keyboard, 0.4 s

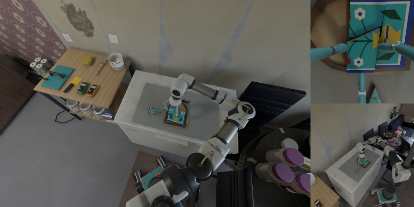R 129 887 414, 0 100 -1, -73 -1 -69, 62, tips 0 -37 199, 32 18 199, -33 19 200. Base. Camera 931, 0 88 47, 100 0 0

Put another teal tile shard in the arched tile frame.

> d3 f2 s4 k5 q1 j2 x15 middle -1 0 0
